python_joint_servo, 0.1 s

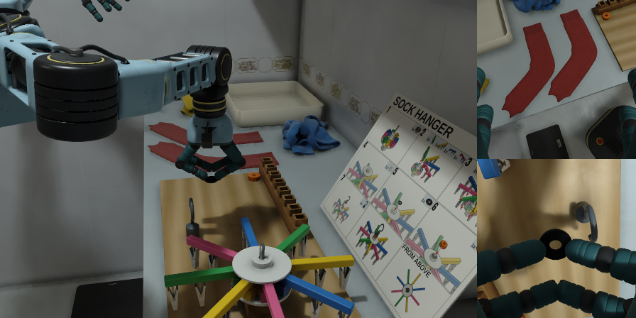R joints 105 93 -111 128 -95 85 68, 350 -362 937, 0 0 -100, -83 56 0, 12, tips 19 -15 108, 19 14 108, -19 6 108, -19 -5 108. L joints 63 69 -17 138 -82 91 -69, 386 183 1204, 54 -41 -73, -67 -73 -9, 112, tips 19 66 131, 19 -66 131, -19 -66 131, -19 66 131. Torso joints 703. Base. Camera -55 -1053 1339, 51 75 -41, 83 -56 0
right.servo_j([1.828, 1.632, -1.940, 2.228, -1.651, 1.486, 1.195])
right.gripper.move(0.012)
right.move_thumb(0.019, -0.015, 0.108)
right.move_index(0.019, 0.014, 0.108)
right.move_middle(-0.019, 0.006, 0.108)
right.move_ring(-0.019, -0.005, 0.108)
left.servo_j([1.103, 1.200, -0.298, 2.402, -1.423, 1.591, -1.208])
left.gripper.move(0.112)
left.move_thumb(0.019, 0.066, 0.131)
left.move_index(0.019, -0.066, 0.131)
left.move_middle(-0.019, -0.066, 0.131)
left.move_ring(-0.019, 0.066, 0.131)
torso.move(0.703)
base.move(0.000, 0.000, 0.000)

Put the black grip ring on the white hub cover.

right.servo_j([1.831, 1.747, -1.892, 2.162, -1.648, 1.545, 1.015])
right.gripper.move(0.000)
right.move_thumb(0.019, -0.009, 0.104)
right.move_index(0.019, 0.005, 0.103)
right.move_middle(-0.019, -0.002, 0.102)
right.move_ring(-0.019, 0.003, 0.102)
left.servo_j([1.105, 1.199, -0.299, 2.402, -1.424, 1.592, -1.207])
